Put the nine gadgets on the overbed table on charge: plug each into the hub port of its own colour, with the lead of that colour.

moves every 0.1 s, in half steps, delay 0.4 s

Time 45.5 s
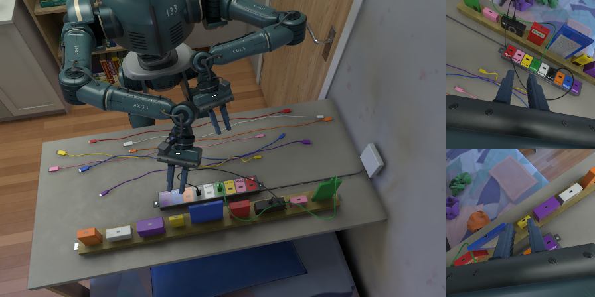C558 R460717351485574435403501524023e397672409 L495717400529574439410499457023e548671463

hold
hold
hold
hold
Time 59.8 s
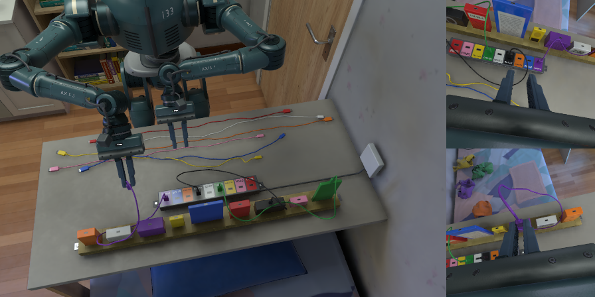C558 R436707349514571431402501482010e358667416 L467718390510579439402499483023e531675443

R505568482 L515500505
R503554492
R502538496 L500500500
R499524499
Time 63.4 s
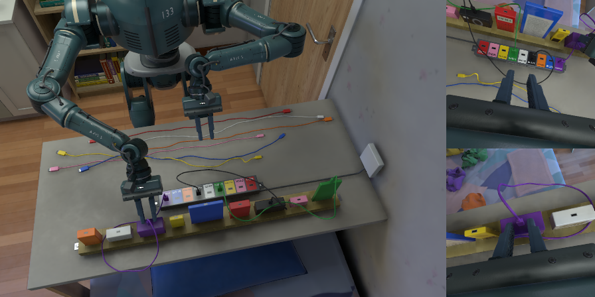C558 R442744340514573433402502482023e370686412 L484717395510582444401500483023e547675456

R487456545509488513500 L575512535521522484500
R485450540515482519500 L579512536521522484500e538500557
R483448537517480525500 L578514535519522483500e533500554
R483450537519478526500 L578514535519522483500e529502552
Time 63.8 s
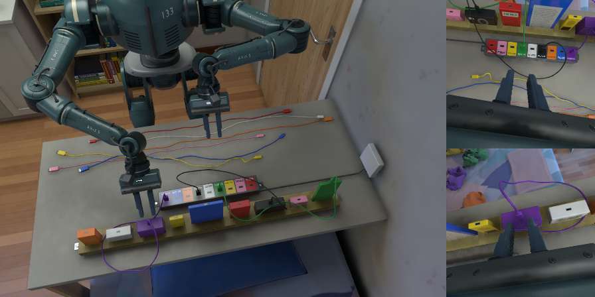C558 R441740345514573434402502481023e367684412 L491718399511587451401510495023e551674461

R481456542519478526500 L579514536521522484500e524506551
R476466548519478526500 L579514536521522484500e523508552
R475480555519478526500 L578516535521524484500e518508546
R476494560519478526500 L578516535521522484500e516504548
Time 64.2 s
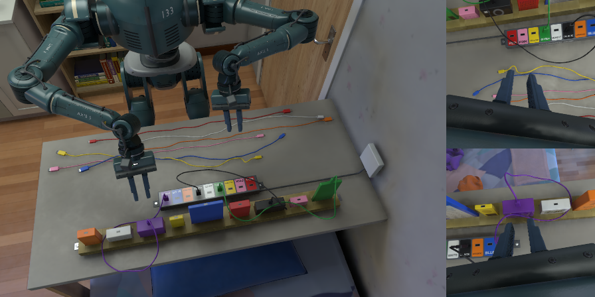C558 R438729354511581442405491469023e362675414 L508721406514592462403520514023e559675473

R476500560517478525500e493480507 L578516535519522483500
R477506561517478525500e494482505 L578516535519522483500
R477510561519478526500e500486503 L576516536519522483500
R477516561519478526500 L576520536521522484500
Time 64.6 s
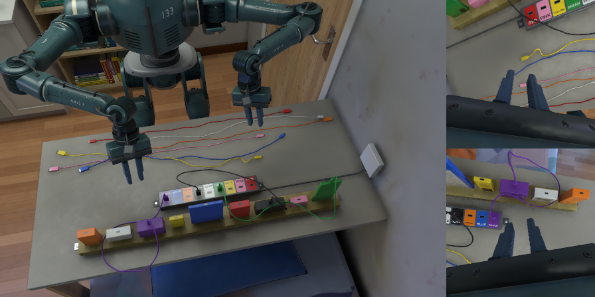C558 R433722364503589455415478451023e360668415 L525724414519595474410527535023e565676484

R479516560519478526500 L578518535521522484500
R479518560519478526500 L578520535521522484500
R477520558519476526500 L576520536519522483500
R479524557517476525500 L576522536519522483500
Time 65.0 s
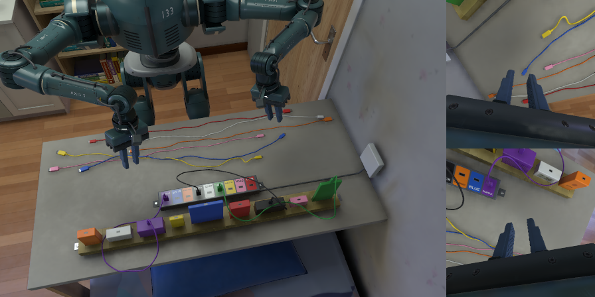C558 R428723378492594466430471435023e359665416 L541727422527595484421531553023e567677494

R480528556517478525500 L575522535521524484500
R482532554519478526500e524502494 L575524535521524484500
R482536552519478526500 L573526533519522483500
R485540549517478525500 L573530533519522483500
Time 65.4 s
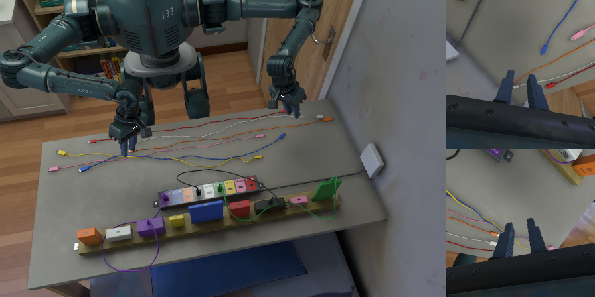C558 R423727391479595476449469420023e361664416 L558732430536593493435530570023e569680502

R485546543517478525500 L572532535521522484500
R488550538519478526500 L571536533521522484500
R491554532519478526500 L566540532521522484500
R493556522517478525500 L558544528521522484500
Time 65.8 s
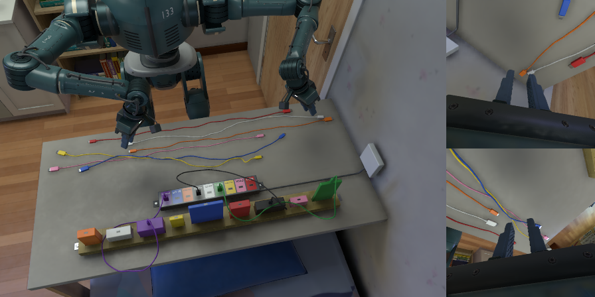C558 R418733403464592483470472409023e365665415 L574737437546589499452526584023e569682510

R495554515517478525500e553528495 L547546522518522484500
R498544510517478525500e562508500 L530544516518524484500
R501534504517478525500e558506501 L519538509518522484500
R501522501515480522500e545510502 L508528503518518487500
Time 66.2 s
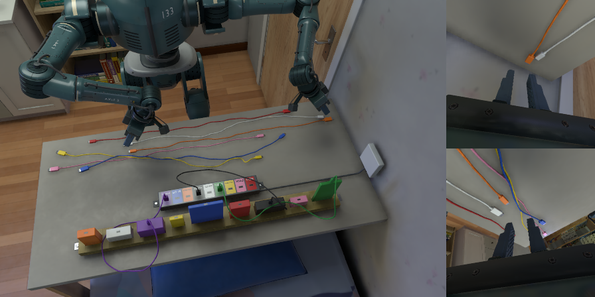C558 R416744411449585488491481402023e373671413 L590745444556583504470516594023e569684515

R500516500512484516500 L501518501513514491500
R500506500505492509500 L500508500506508495500
hold
R500500500
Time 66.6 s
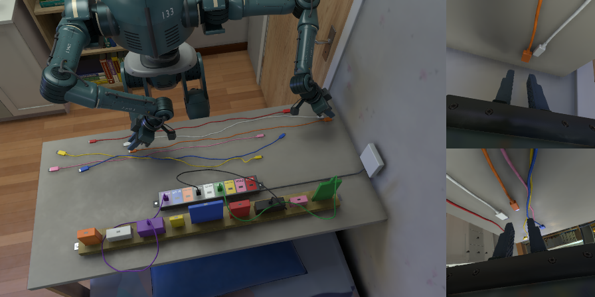C558 R415754413436576489510494401023e385675412 L597754448566575504488505599023e569685515

L497500500500500500500
R500502500 L499502499
R500512500 L500512500
R500522500 L500522500
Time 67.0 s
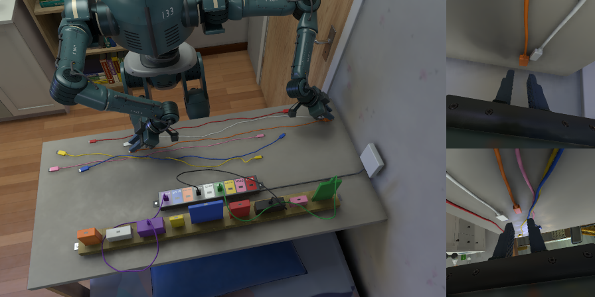C558 R415756414431571488518500402023e390677413 L598757449570571504495499600023e569686513

R500526500 L500526500500502500500
R499524501 L500524500
R500516500 L500516500
R500510500 L500510500
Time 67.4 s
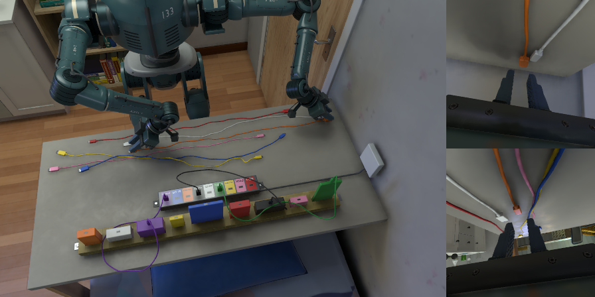C558 R415757414431571487518500402023e390678413 L598758448570571504495499600023e569686513

hold
hold
R500500500500500500477 L500500500500500500477
hold
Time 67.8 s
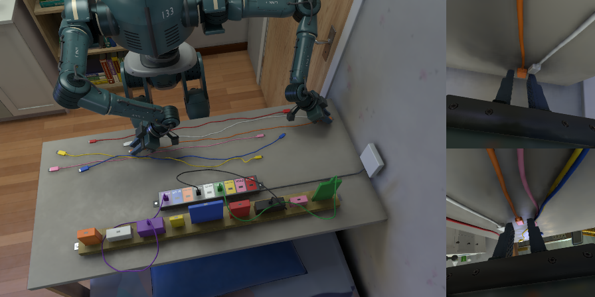C558 R415762414431571488517500402023e391681413 L598762448570571504496499600023e569686511

hold
hold
hold
hold
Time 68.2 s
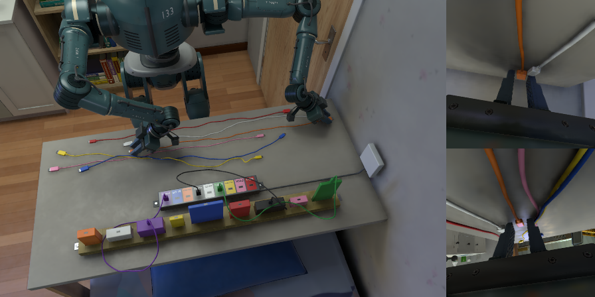C558 R415762414431571488518500402018e391682412 L598763448570571504496499600018e569687511

R500494500 L496490498
R499484499 L490476495
R496468496497504494500 L482454492496496504500
R495454491492510488500 L474434483490490509500
R491442487488514484500 L464418476482484513500
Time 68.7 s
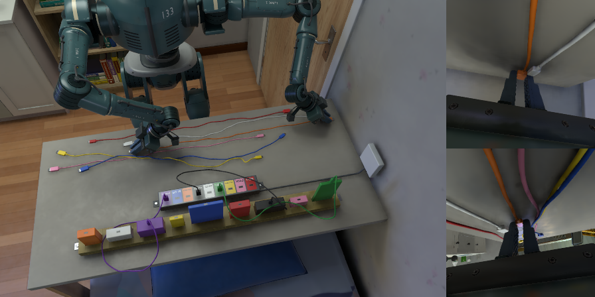C558 R415762414431571488518500402010e391682412 L598763448570571504496499600015e569687511

R491436484487518480500 L456412467479480516500
R491436481485518478500e444446507 L452412459479478516500
R490436477485518478500 L451416450479480516500
R490438471487518480500 L450424442479480516500
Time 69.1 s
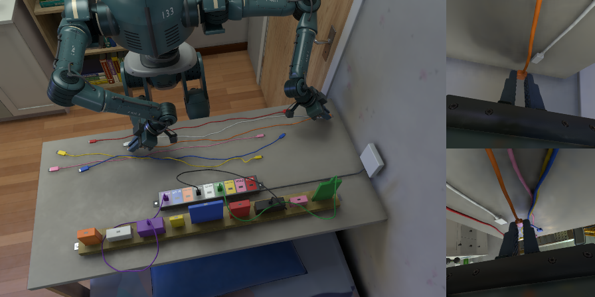C558 R414756413434574488514496401010e387677412 L594754446568573503492503600015e569685513

R490440468487520480500 L449430438481480517500e496476445
R490442463484520479500 L447434432481480517500e493470436
R491446460484518479500 L445440428479480516500
R489448456485518478500 L444448424479480516500
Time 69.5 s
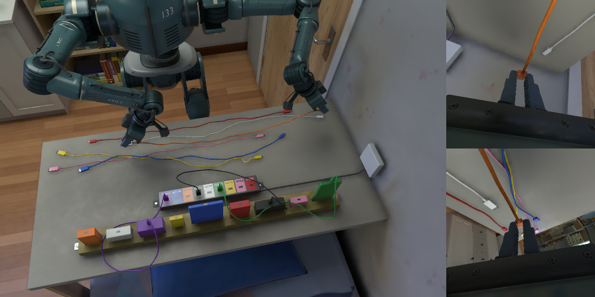C558 R412742408445582487499485401010e374666414 L584735438558581501476516596015e569683510

R490450453485518478500 L443452419478480517500
R490454450484518479500 L442458418478480517500
R490458447484518479500 L442462418479480516500
R491462443485518478500 L437464419479480516500e471476435
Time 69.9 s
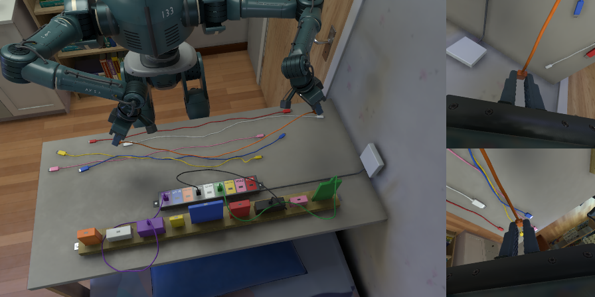C558 R410729401456589485482475405010e363659417 L572720423548588496459526588015e568678497

R491466443487518480500e477492513 L433464420478480515500
R492466440485520478500 L430466423478482515500
R492468440484520479500 L427470429478482517500
R490470439484518479500 L421474431478480517500
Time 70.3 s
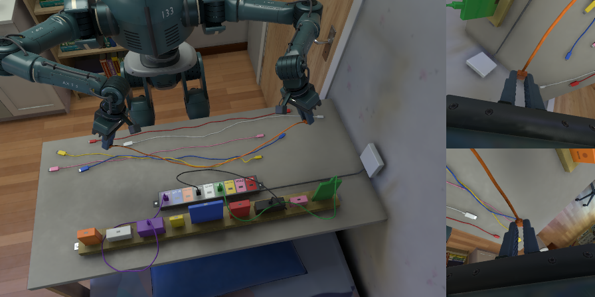C558 R408719390469593480465469412010e354657421 L560711405538592489443533575015e563673481

R490470439484518479500 L415476436479480516500
R490470439485518478500 L409480442479480516500e460488453
R489470440485518478500 L406484447478480517500e462492459
R487470441484518479500 L403488456478480517500e464494463
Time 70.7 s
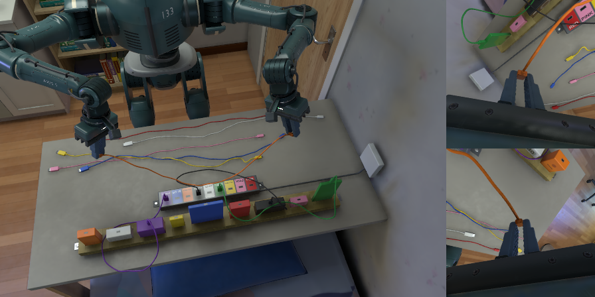C558 R406712377481595474447468421010e349656423 L545703389529593479429536560015e556669468

R487472441484518479500 L398494463479480516500
R483472440484518479500 L395500465479480516500
R479476441485518478500e488504505 L394510469478480517500
R476496444484518477500e484510503 L396520475478482517500
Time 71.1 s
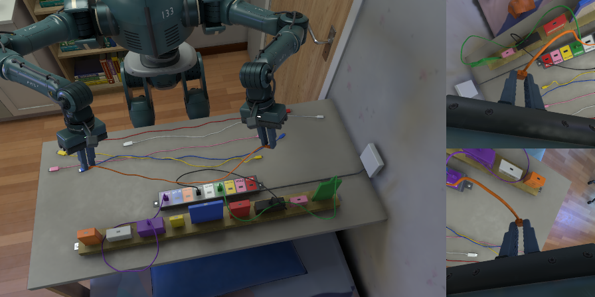C558 R404705363492594466432470433010e346657424 L525699376522592469416534542015e547667457

R477516445483518478500 L399532478478482517500
R484538447484518479500 L406550483479480516500
R494548452484518479500 L414566492479480516500e470530476
R501556459484518479500 L429580499478480517500
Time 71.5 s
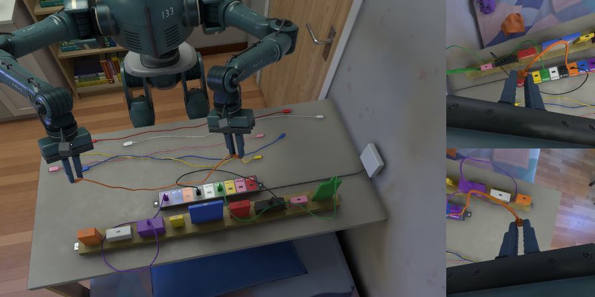C558 R401699350501590456419475447010e344658424 L503699368517589457407529523015e538668449

R502558466485518478500 L442590504478480517500
R501562472485518478500e492532497 L450598508481480517500
R503566476485518478500e492528500 L459600508481480517500
R504564486487516482500e493534498 L469596507481482515500
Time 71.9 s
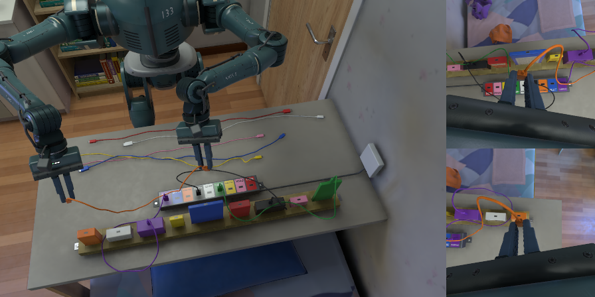C558 R397706339508583445409484461010e341664424 L482709364514583446402520506015e531673443

R505558493489512485500e494536497 L478588506485486511500
R503546494e499522499 L487574506493492507500
R500536497497502497500 L493558504
R501526499 L499540501
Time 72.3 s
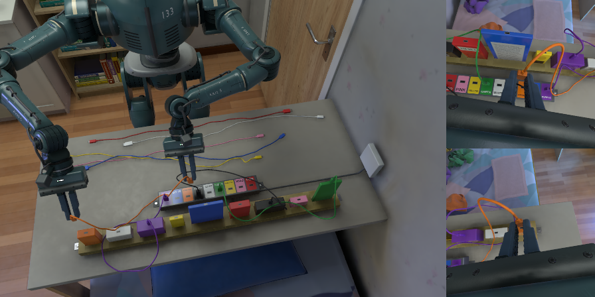C558 R397719332513575435403496476010e340671423 L471730366513575435401507488015e528685440

R501516501 L501524501
L501512501
hold
R500500500
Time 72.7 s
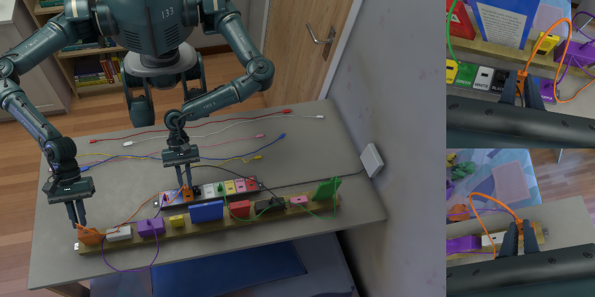C558 R398730331514571431402501482010e339677422 L467746367513571431402500482015e525696440

hold
L501502499
R500506500 L501506499
R500514500 L501512499
R501522499 L500520497
R501526499 L500526500
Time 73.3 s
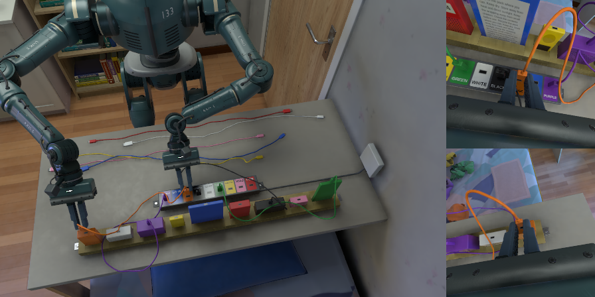C558 R398732331514571431402501482010e339678422 L467749367513571431402501482015e525697440

R500528500501500499500 L501530501500500503500
R499530501503500500500 L501532501503500503500
R500534503506500500500 L500532503506500503500
R500536503 L500538503
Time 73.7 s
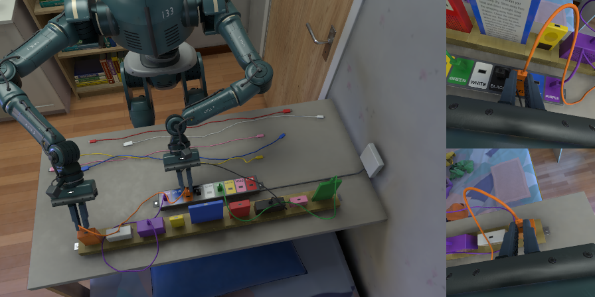C558 R398735331514571431402502482010e340679422 L467752367513571431402501482015e524699441

R500540503 L500542503510502502500e497508500
R498544504510500502500 L500544503
hold
hold
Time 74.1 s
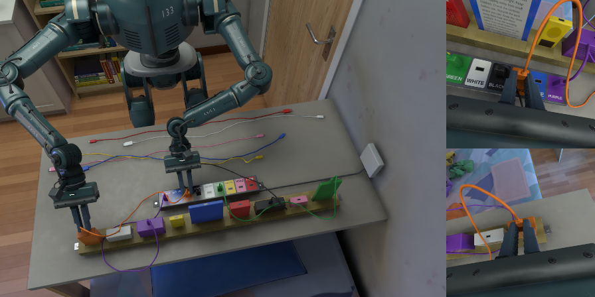C558 R398738331515570430402502482010e340682422 L467754367512570430402499481015e524701441

R500524503 L501524501511500503500
R500506503511500503513e504484499 L500506500511500503510
R500502503 L500502500510500502509
L500500500
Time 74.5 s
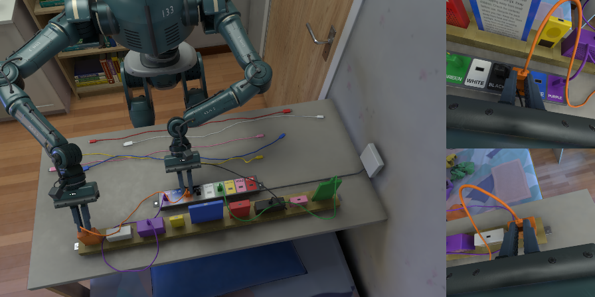C558 R398738331515569429402502482010e340682422 L467754367512570429402499482015e524701441

hold
hold
hold
R500498500 L501500501
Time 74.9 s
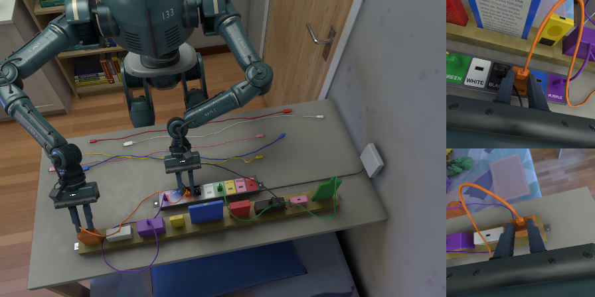C558 R398738331514572432402502482023e340680422 L467755367511573432402499482023e525700441

R498496504 L500496508
R496492514 L498486521
R494484527 L494468538
R491474538 L492448551e517470504
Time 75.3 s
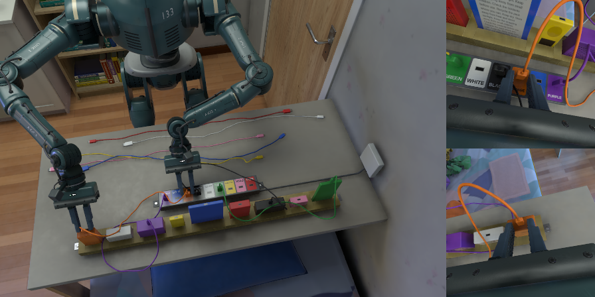C558 R398738331514573433402502482023e340680422 L467754367511573433402498482023e525700441

R487466545505494506500 L496426555504506496500e524454505
R485458546509488513500 L500412554512514489500e524444505
R484456547512482519500 L514410552518520484500e528436510
R484454545515480522500 L532416550521524481500e533434516
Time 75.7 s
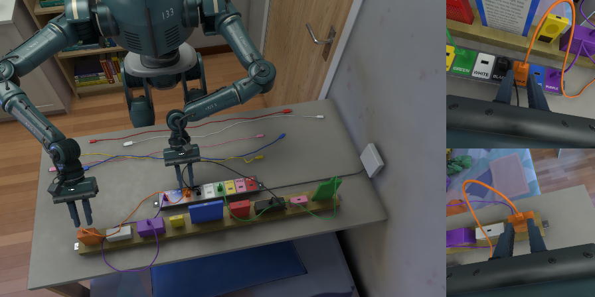C558 R397735335514573433402502482023e338679423 L467750373511574433402498482024e527699442

R489462550517478525500 L558436552522524480500
R497474559517478525500 L579458555524524478500
R504488564516478526500 L592478557524526478500
R508496566516478526500 L596488556524526478500
